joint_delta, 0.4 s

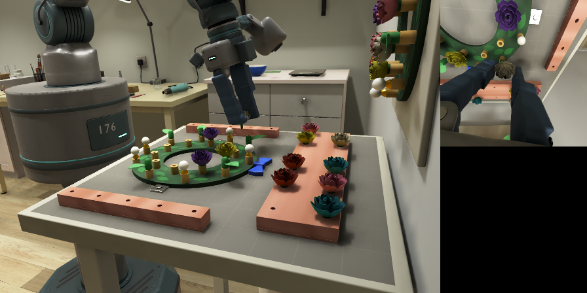R joints 6 38 104 16 25 -17, 637 -38 878, 25 9 -96, 5 99 11, 33. Torso joints 165. Camera 942 -617 1024, -52 80 -31, 84 53 -5

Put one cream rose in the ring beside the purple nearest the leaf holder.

R520495541520467482496
